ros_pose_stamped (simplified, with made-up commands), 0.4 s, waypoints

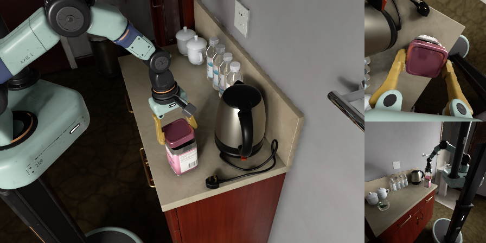R 303 265 142, 12 2 -99, -58 -81 -8, 81. Camera 620 -207 727, -38 61 -70, 88 46 -8
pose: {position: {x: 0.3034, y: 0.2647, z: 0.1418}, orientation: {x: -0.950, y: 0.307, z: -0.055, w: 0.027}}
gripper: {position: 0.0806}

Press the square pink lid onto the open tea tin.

pose: {position: {x: 0.3032, y: 0.2658, z: 0.1351}, orientation: {x: -0.951, y: 0.303, z: -0.058, w: 0.028}}
gripper: {position: 0.0708}
